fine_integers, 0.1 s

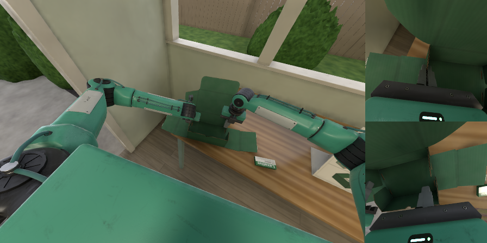R 591 -64 123, 1 7 -100, 1 -100 -7, 0. L 614 145 75, 53 1 -85, 2 -100 0, 2. Base. Camera 123 28 685, 57 21 -79, 35 -94 0
59057,-6372,12289,-30722,-137,-84,0,61371,14456,7455,-30146,-366,-8627,201,0,0,0

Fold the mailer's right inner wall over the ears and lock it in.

59593,-11360,12054,-29959,-128,4,0,61318,14284,6325,-30329,-165,-8201,10,6,5,6
